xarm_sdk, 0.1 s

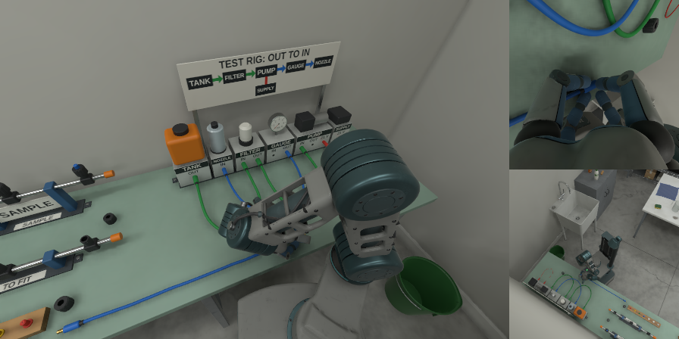R 300 12 25, 19 -64 -74, -53 -71 47, 19, tips 0 -21 156, 17 0 154, 0 17 154, -21 0 156. Base. Head -4 47. Camera 19 158 635, 68 -5 -73, -7 -100 0
arm.set_servo_cartesian([300.0, 12.1, 25.1, 147.5, -28.1, -20.1])
arm.set_gripper_position(98)
arm.move_thumb(0.0, -20.9, 156.2)
arm.move_index(16.5, 0.0, 154.4)
arm.move_middle(0.0, 16.7, 154.2)
arm.move_ring(-21.1, 0.0, 156.1)
base.move(0.0, 0.0, 0.0)
head.move(-3.8, 47.1)

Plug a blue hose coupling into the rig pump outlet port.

arm.set_servo_cartesian([300.1, 12.2, 24.4, 147.5, -28.2, -20.1])
arm.set_gripper_position(9)
arm.move_thumb(0.0, -15.8, 154.1)
arm.move_index(11.5, 0.0, 152.4)
arm.move_middle(0.0, 12.7, 152.1)
arm.move_ring(-12.0, 0.0, 152.0)
